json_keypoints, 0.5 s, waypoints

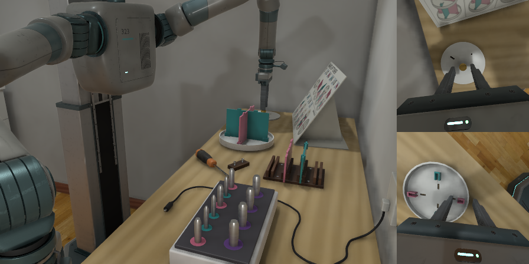R 550 -757 20, 0 0 -100, -62 79 0, 62. L 415 585 51, 0 0 -100, 14 -99 0, 48. Base. Camera 877 -943 456, -45 83 -32, 88 47 -1
{"right": {"points": [549.8, -757.7, 139.6, 574.9, -789.5, 19.4, 524.1, -724.9, 19.8]}, "left": {"points": [414.2, 584.3, 171.2, 419.6, 551.2, 51.1, 410.0, 618.5, 51.4]}, "base": [0.0, 0.0, 0.000]}

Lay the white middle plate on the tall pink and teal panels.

{"right": {"points": [548.8, -757.6, 139.5, 562.5, -774.5, 19.5, 535.7, -740.5, 19.5]}, "left": {"points": [414.2, 584.3, 171.3, 419.5, 551.2, 51.2, 409.9, 618.5, 51.4]}, "base": [0.0, 0.1, 0.000]}
